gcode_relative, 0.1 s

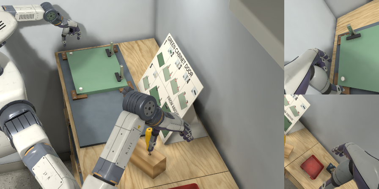R 434 -450 346, 0 0 -100, 100 0 0, 96, tips 15 -12 123, 21 106 124, 4 106 125, -13 107 122, -28 104 102. L 564 607 112, 0 0 -100, -97 -25 0, 50, tips 16 -1 124, 15 -89 125, 6 -43 74, -10 -40 66, -22 -39 60. Base. Camera -156 -1297 1328, 40 68 -61, 86 -51 0

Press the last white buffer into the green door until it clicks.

T2 G91 G1 X-5.4 Y-5.7 Z18.7 A0.0 B0.0 C0.0 S46.9
